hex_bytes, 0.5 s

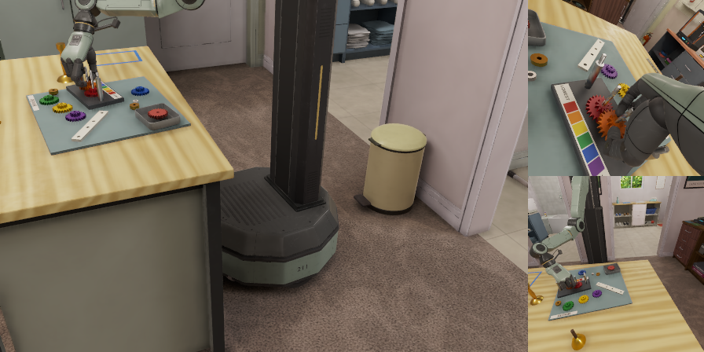R -566 633 1586, 6 100 -2, -29 0 -96, 12, tips 22 34 129, 24 76 131, 8 54 76, -14 52 67. Base. Camera 1418, 1 52 85, 100 -2 0

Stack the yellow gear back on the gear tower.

8328194F1800800800CEA7FC79C7FF7F186C7F37FF7ED86F8007E584D800800800
